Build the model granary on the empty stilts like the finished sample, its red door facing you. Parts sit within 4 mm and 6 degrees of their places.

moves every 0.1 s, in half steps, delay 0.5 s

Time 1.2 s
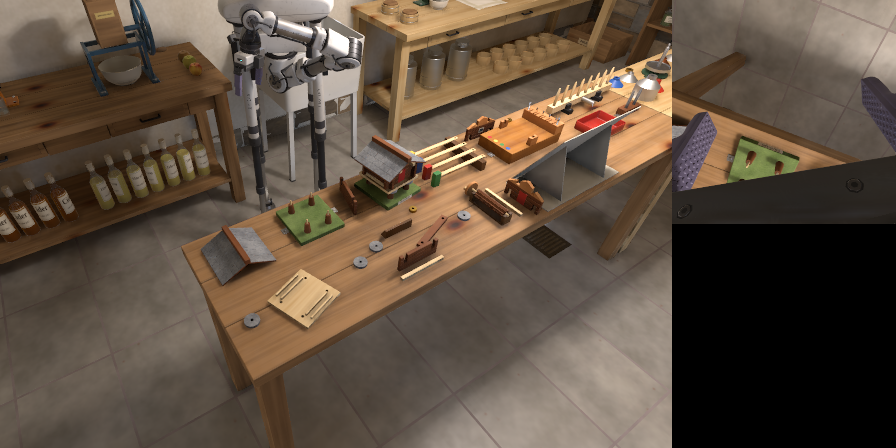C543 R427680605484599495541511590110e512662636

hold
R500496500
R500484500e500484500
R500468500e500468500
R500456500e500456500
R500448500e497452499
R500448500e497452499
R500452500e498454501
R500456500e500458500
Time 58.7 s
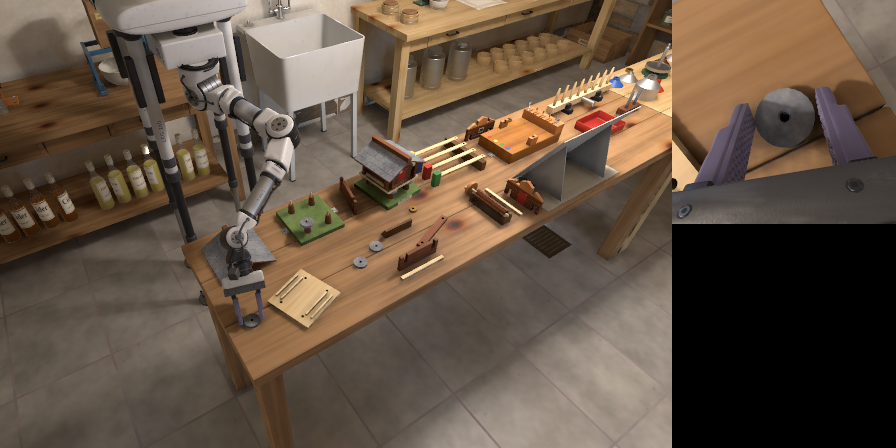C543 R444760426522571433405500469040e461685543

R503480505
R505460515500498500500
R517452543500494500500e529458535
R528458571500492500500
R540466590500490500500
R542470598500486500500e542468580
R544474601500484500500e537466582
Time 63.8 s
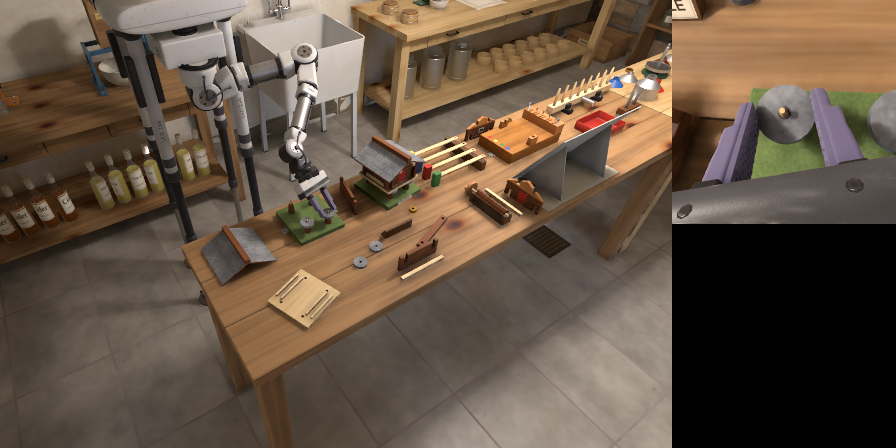C543 R496747522552571453433500426039e474665630

R500504500502500499517
hold
hold
hold
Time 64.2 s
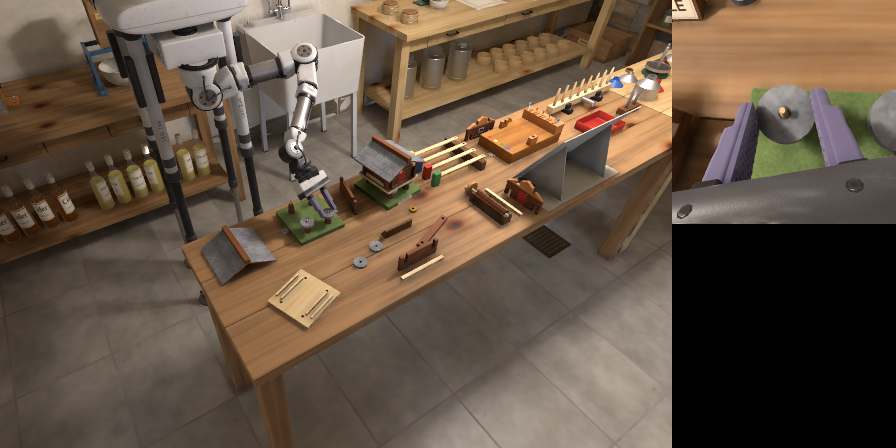C543 R496747522552571452433500426039e474666630

hold
hold
hold
hold
R500480500500500500523
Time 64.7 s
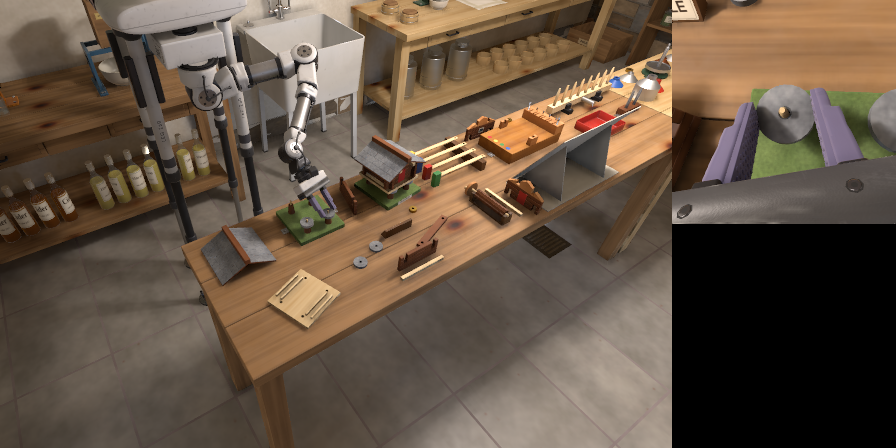C543 R496747522553571453433500426049e474666630

R502462495
R513462473e502466477
R530476447e513480454
R542496428e521500434
R548508418e523518426
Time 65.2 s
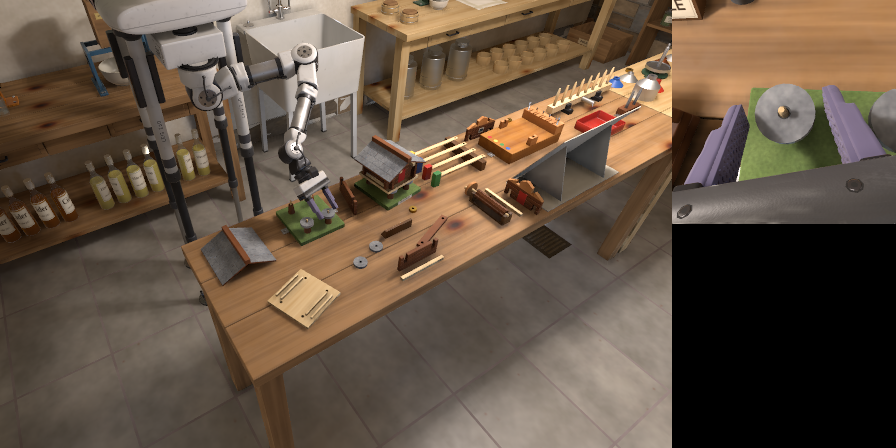C543 R496746522553571453433500426056e474665630

R549518415e522526422
R550522417e517526422
R546522421e513528422
R542522428e508526431
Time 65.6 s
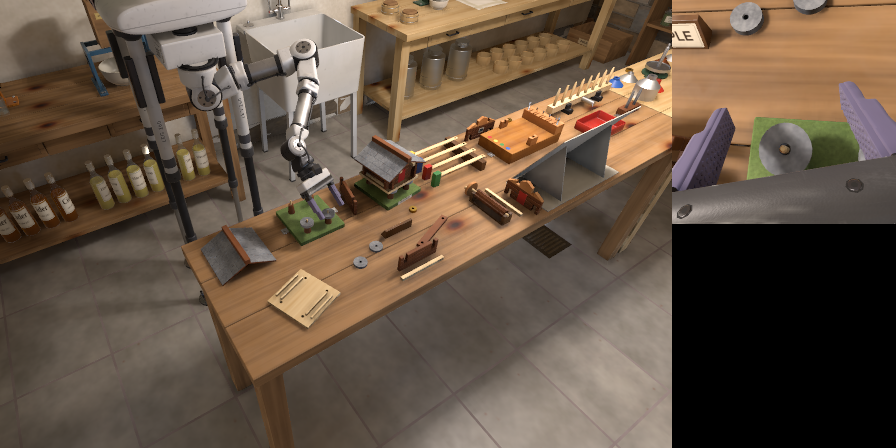C543 R501741512553571453433500426079e476661621

R534518438e505522442
R529514450e502518450
R522512462e500514464
R516510474e500514473
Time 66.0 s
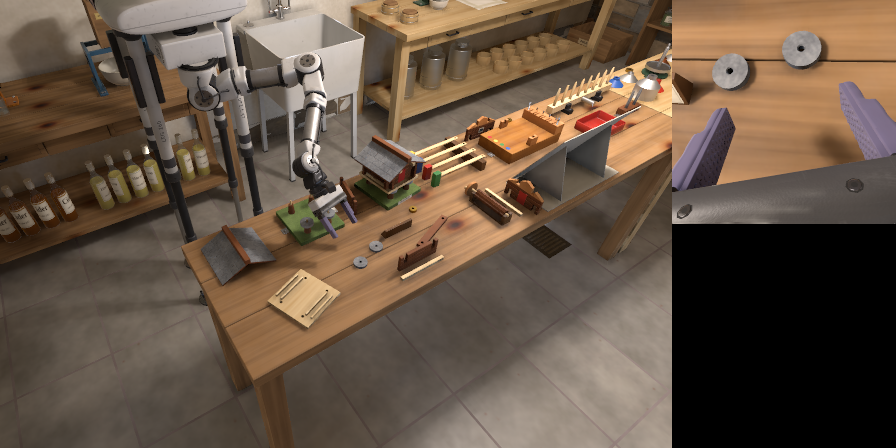C543 R511745495552571453433501426079e479666605

R511504486e500508487
Re500502496
hold
hold
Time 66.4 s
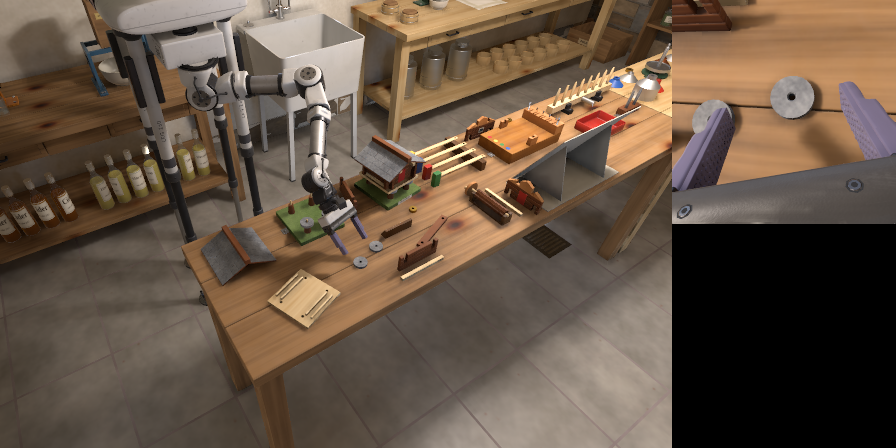C543 R518749483552571453433500426079e480670594

R508514494500500500480
R514530488
R514542488
R510544493
R504536496
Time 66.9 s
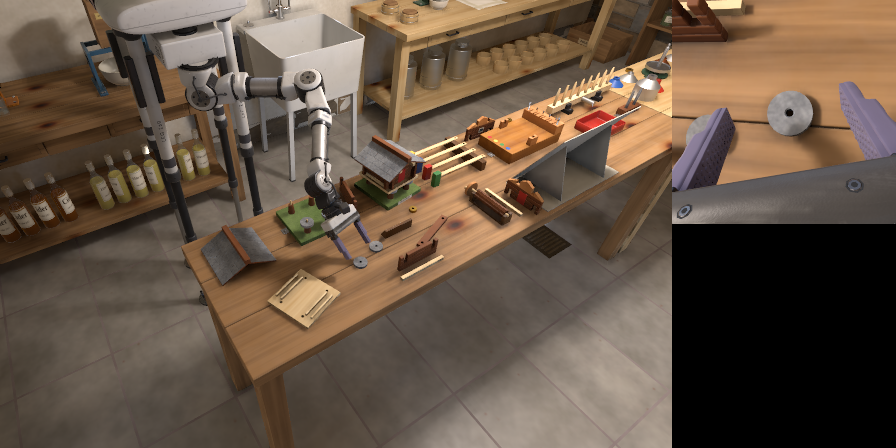C543 R519749482553571453433500426079e480671592

R502526499e501514493
R500514500
hold
hold
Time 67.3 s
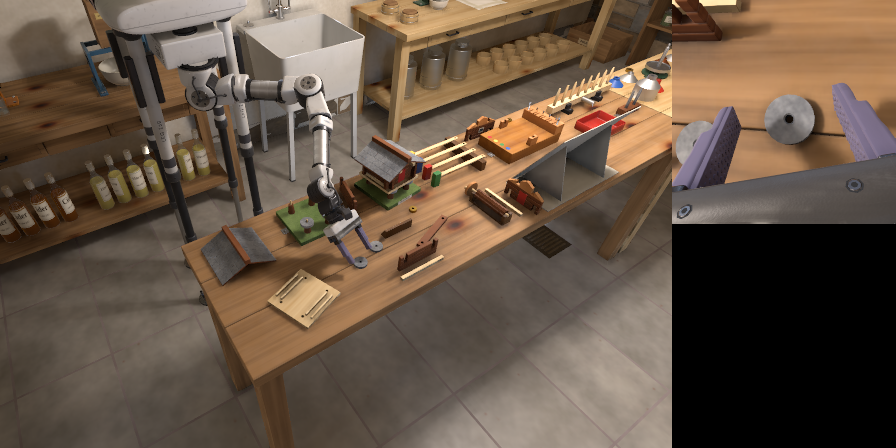C543 R521755480552571453433500426059e480677589

R500500500498500501471
hold
hold
hold
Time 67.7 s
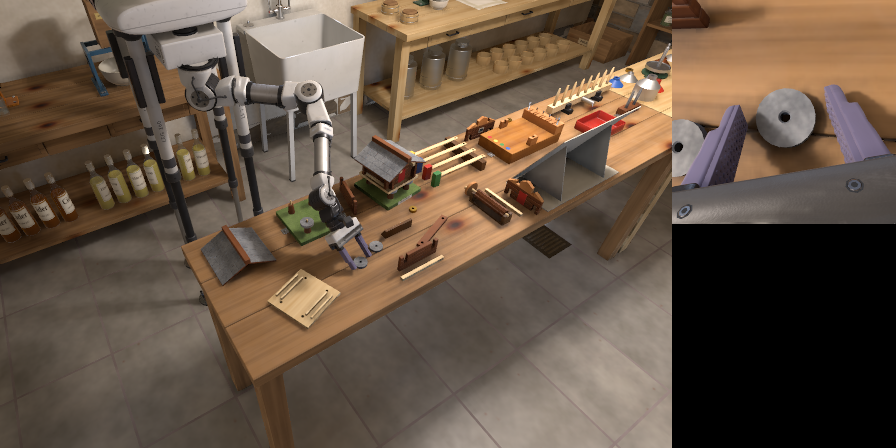C543 R522760480552571453433500426059e480679588

hold
hold
hold
hold
R500476500500498500500
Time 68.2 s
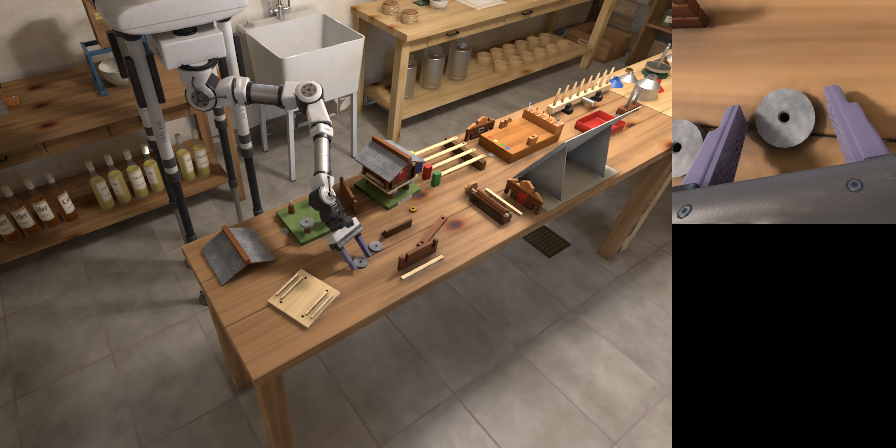C543 R522760479552571452433500426050e480680588

R497450504500494500500
R491424513500486500500
R480414528500478500500e497438517
R463418547500470500500
R450434565500464500500
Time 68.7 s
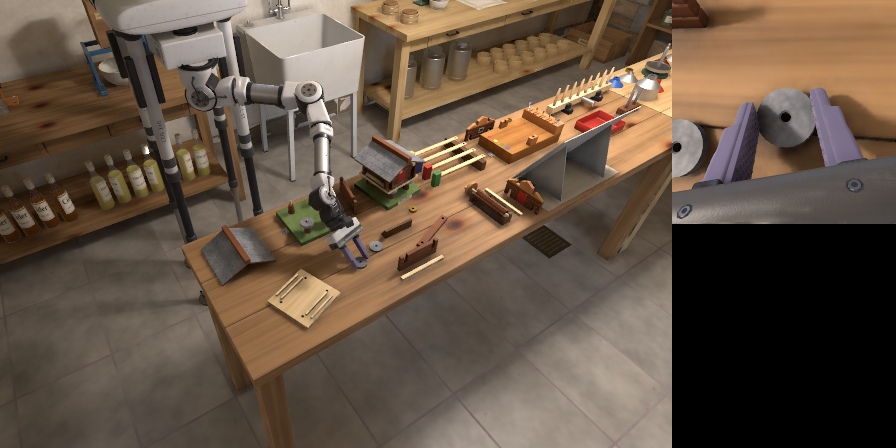C543 R522760480552571453433500426039e480679588

R440460577500460500500
R440478581502460499500e495472518
R439492579502460499500e496482506
R439500579501458502500e498488505
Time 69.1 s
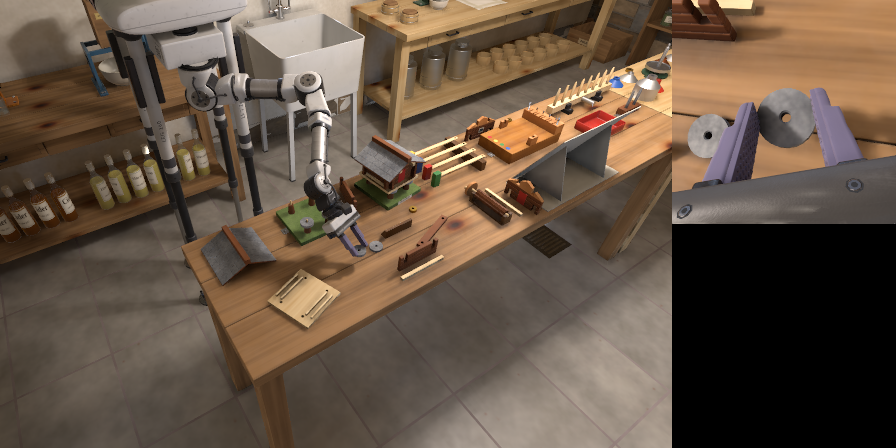C543 R519744484558571459442499418039e479667592

R436506579501458502500
R436508579502460499500
R433508580502460499500
R430508584501460502500
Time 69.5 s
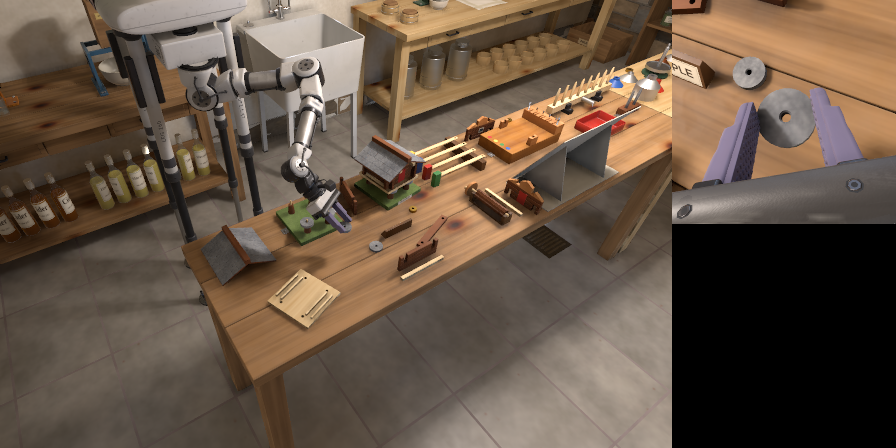C543 R505736502568570479470500404039e479661597

R429508587501460502500e502504504
R430506584500464500500e496480491
R436506574502472499500e496476493
R446506562503478501500e499492498
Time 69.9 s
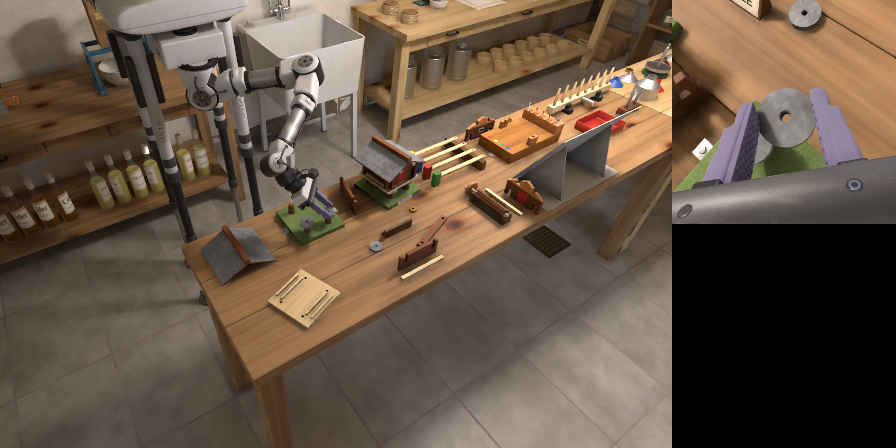C543 R493737516571570496495500400039e479662597

R459506547501484502500e498490496
R471504532501490502500e494472492
R484502517e494474492
R494502505500498500500
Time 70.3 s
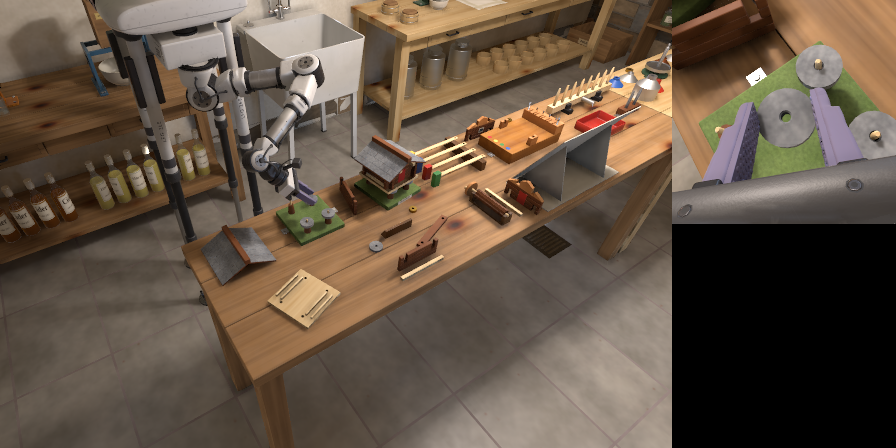C543 R479737534570570514521499402039e478660597

hold
hold
R511502504
R521504507
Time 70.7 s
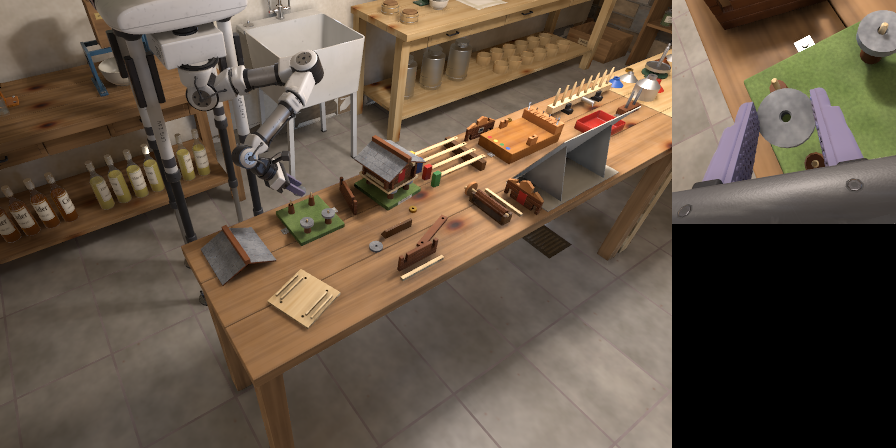C543 R471738543568571522530500405039e477656596

R532504511
R535506512
R532506511
R527508509e501492511
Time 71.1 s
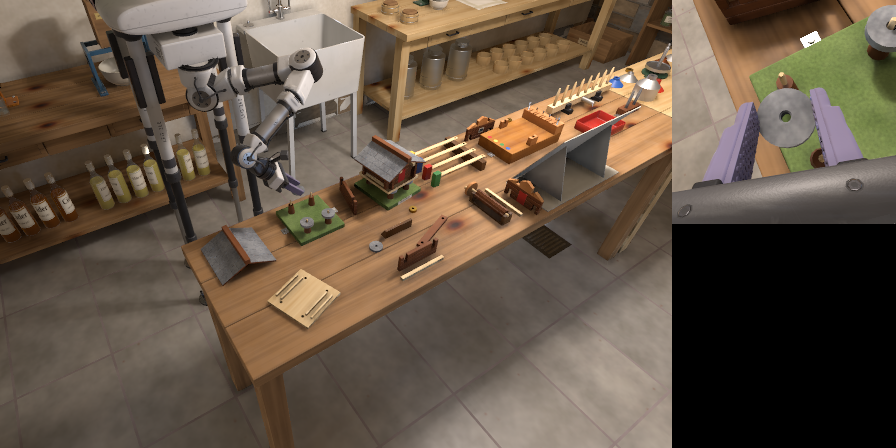C543 R471739543567571522531500405039e477656597

R521508505e502494508
R513510505
R505510502
R503508501
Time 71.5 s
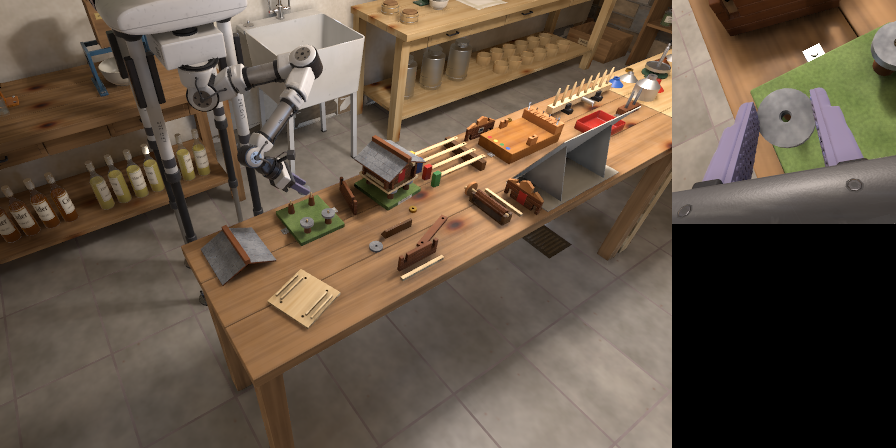C543 R478740545567571522531500405039e477655602

R500512500
R500516500
R500518500
R500518500
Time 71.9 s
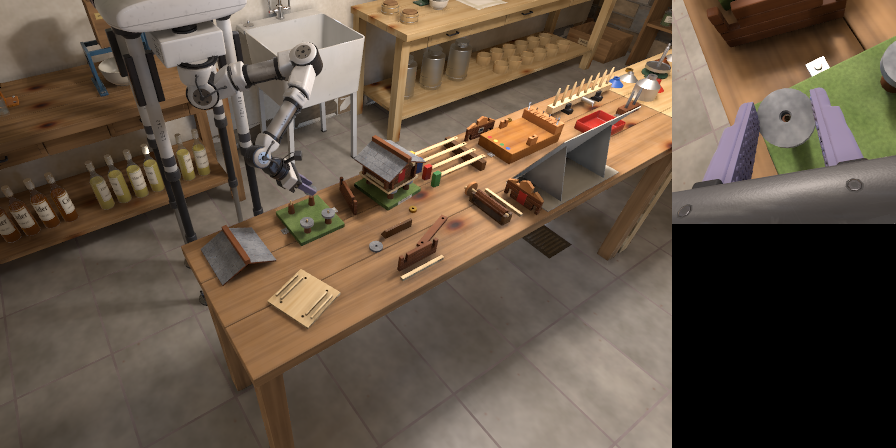C543 R481742546567571522531500405039e477655603

R498514501
R498508501
R500504500
hold
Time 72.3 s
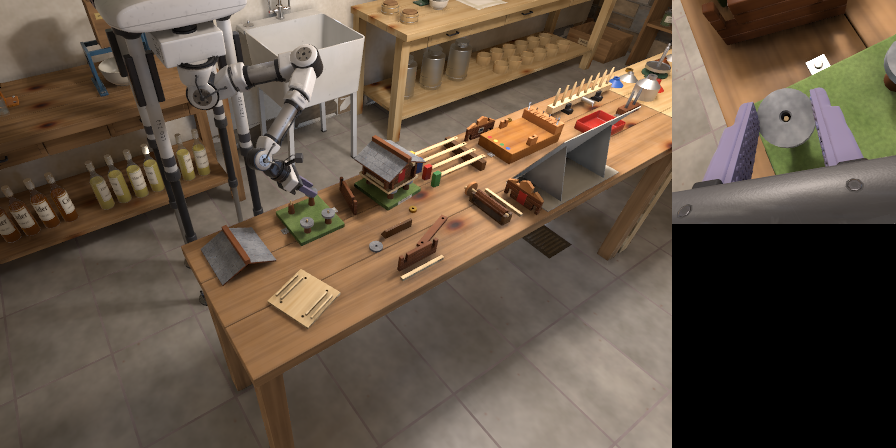C543 R482744546567571522531500405039e478657602

hold
R500502500500500500518
hold
hold
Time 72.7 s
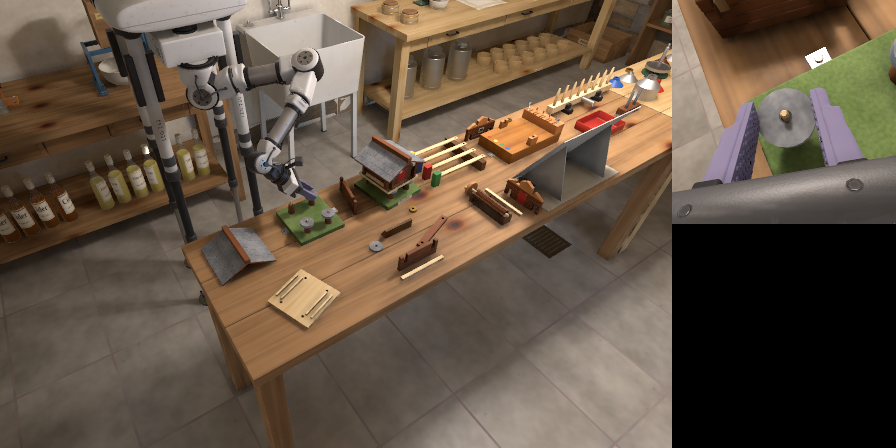C543 R481747546568570522531500405039e478658601

hold
hold
hold
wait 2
R500478500
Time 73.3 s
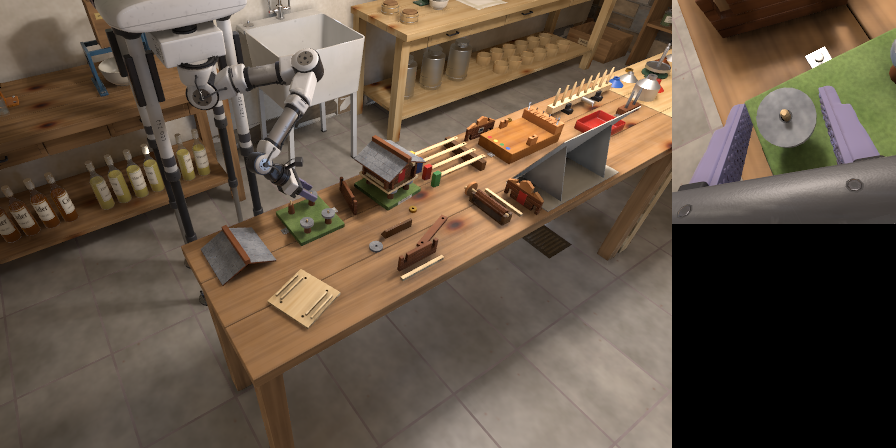C543 R481747546568570522531500405057e478659601

R503456496500502500503
R523446479500512500500
R547452459500524500500
R562472445500532500500e497498530
R568494439500536500500e504518530
R565510441500538500500
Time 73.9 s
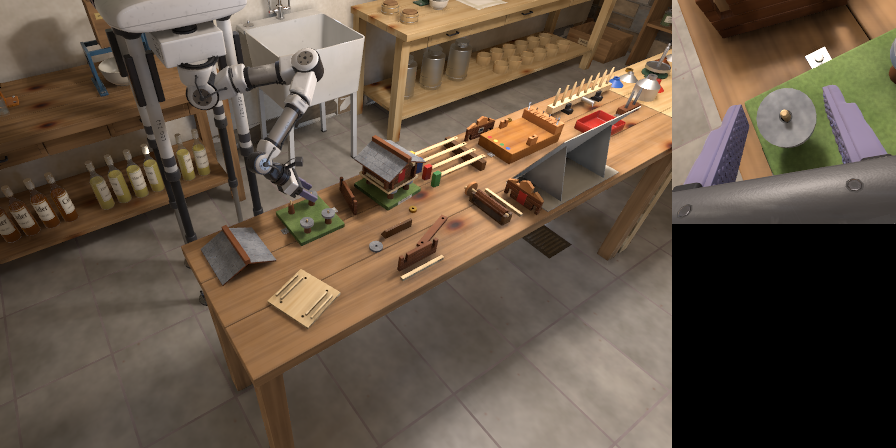C543 R482744546568570522531500405057e478656603

R561514443500540500500
R556518446500540500500
R555518448500538500500
R553518449498538501500
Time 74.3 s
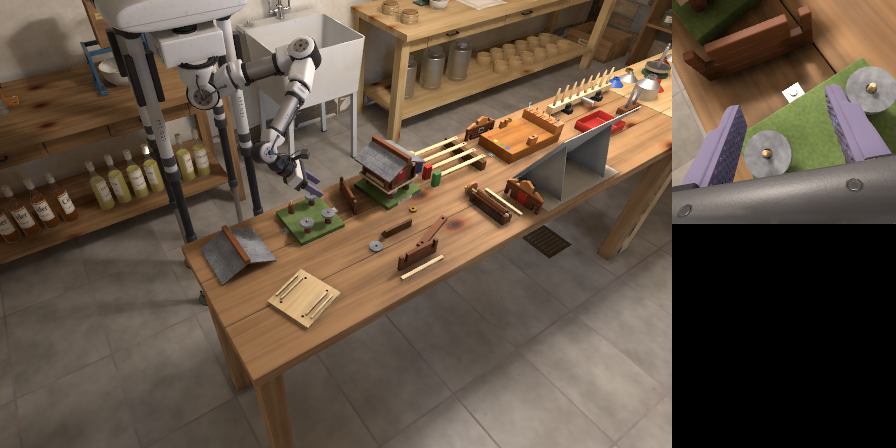C543 R491736537570571510513500401060e477653608

R553520449498540501500e501506506
R553520449498540501500
R554520446499538498500
R557524445500538500500
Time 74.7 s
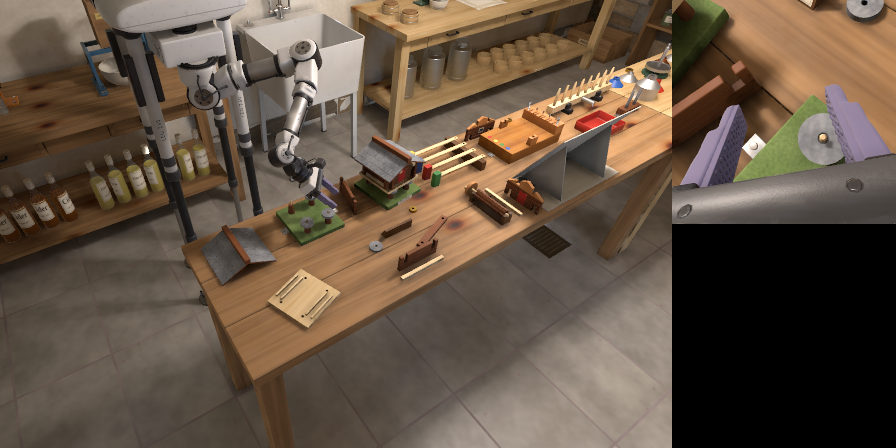C543 R504739526570571490486501401060e477655610

R558524442500538500500e506518481
R555520448498532501500e505512470
R547518454498524501500e505510469
R538516463500516500500e504508467
